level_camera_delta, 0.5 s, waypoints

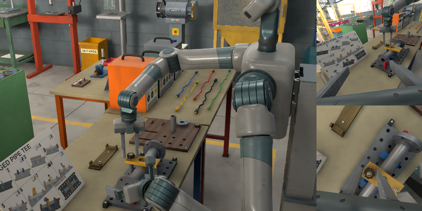R -132 867 1531, 0 100 1, 99 -1 15, 43. L -106 725 1090, -42 41 81, 89 0 46, 128. Base. Camera 986, 0 38 92, 100 1 0

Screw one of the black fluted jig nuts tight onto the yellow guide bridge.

R500500500500382500500 L500500500500500500500 B500500500
